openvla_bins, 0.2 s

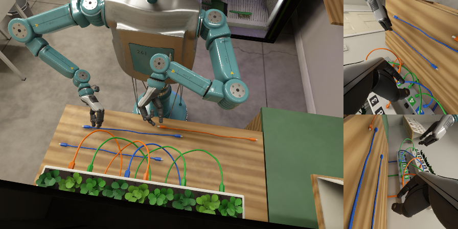R -349 49 938, -14 95 27, 79 27 -55, 7, tips 15 31 124, 15 62 125, 7 43 75. L -60 26 794, 38 90 20, 92 -34 -20, 7, tips 15 -31 124, 15 -63 126, 6 -44 74. Base. Camera 975, 3 -44 -90

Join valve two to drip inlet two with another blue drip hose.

113 127 131 136 135 155 20 128 128 128 128 128 128 128 128 128 127 135 145 125 107 110 20 128 128 128 128 128 128 128 128 128 128 128 128
